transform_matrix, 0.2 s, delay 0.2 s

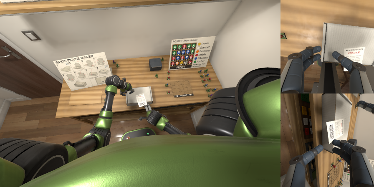R 311 -120 103, 73 1 -68, 68 3 73, 23, tips 0 -19 143, 12 21 145, -12 20 145. L 472 14 130, 3 0 -100, -11 -99 0, 28, tips 0 21 144, 12 -23 145, -12 -24 145. Base. Head -12 66. Camera 90 -14 949, 40 -9 -91, -21 -98 0
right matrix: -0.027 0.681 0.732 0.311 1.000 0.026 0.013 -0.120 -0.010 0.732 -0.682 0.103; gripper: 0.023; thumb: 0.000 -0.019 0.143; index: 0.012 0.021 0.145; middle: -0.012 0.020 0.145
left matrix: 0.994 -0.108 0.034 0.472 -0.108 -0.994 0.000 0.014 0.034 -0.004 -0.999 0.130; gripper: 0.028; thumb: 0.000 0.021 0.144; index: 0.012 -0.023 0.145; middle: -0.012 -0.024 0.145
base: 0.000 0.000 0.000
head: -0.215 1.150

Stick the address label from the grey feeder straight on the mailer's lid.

right matrix: -0.087 0.763 0.641 0.335 0.996 0.067 0.055 -0.105 -0.001 0.643 -0.766 0.074; gripper: 0.020; thumb: 0.000 -0.023 0.145; index: 0.012 0.021 0.146; middle: -0.012 0.021 0.146
left matrix: 0.985 -0.112 -0.135 0.475 -0.111 -0.994 0.014 -0.017 -0.135 0.001 -0.991 0.089; gripper: 0.034; thumb: 0.000 0.026 0.146; index: 0.012 -0.025 0.147; middle: -0.012 -0.025 0.146
